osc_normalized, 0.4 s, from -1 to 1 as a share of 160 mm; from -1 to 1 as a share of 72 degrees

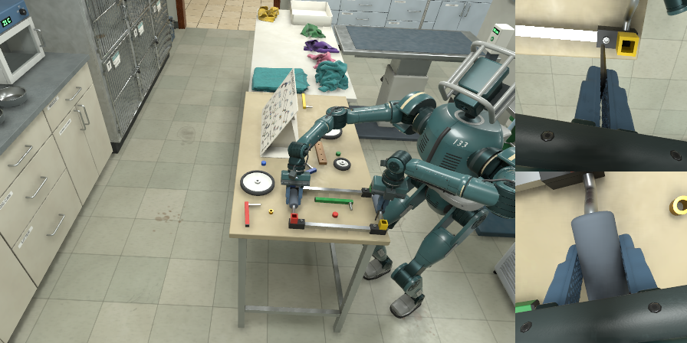R 637 -174 863, 21 36 -91, 87 -50 0, 35. L 428 64 969, -1 -2 -100, -77 63 -1, 4. Base. Camera 1251 627 1882, -37 -66 -66, -89 46 4

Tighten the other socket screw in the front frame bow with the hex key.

[-0.002, 0.011, 0.000, -0.001, 0.000, 0.008, 1.00, 0.000, 0.000, 0.000, 0.000, 0.000, 0.000, 1.00, 0.000, 0.000, 0.000]
